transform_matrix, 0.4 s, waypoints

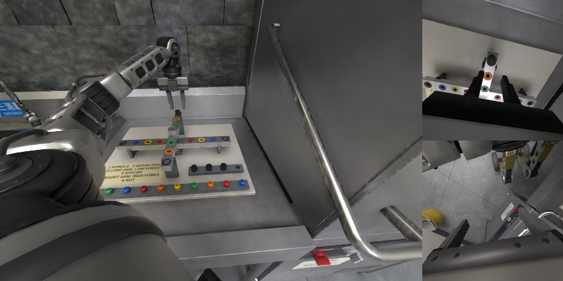R 210 -280 297, 0 0 -100, 0 100 0, 110. L 447 529 164, 0 0 -100, 70 -71 0, 38. Base. Head 40 38. Camera 106 55 418, 60 51 -62, 64 -77 0
right matrix: -1.000 0.000 0.000 0.210 0.000 1.000 0.000 -0.280 0.000 0.000 -1.000 0.297; gripper: 0.110
left matrix: 0.715 0.699 0.004 0.447 0.699 -0.715 0.002 0.529 0.004 0.001 -1.000 0.164; gripper: 0.038
base: 0.000 0.000 0.000
head: 0.699 0.665

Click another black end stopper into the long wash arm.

left matrix: 0.715 0.700 0.000 0.374 0.700 -0.715 0.000 0.405 0.000 0.000 -1.000 0.156
head: 0.697 0.664
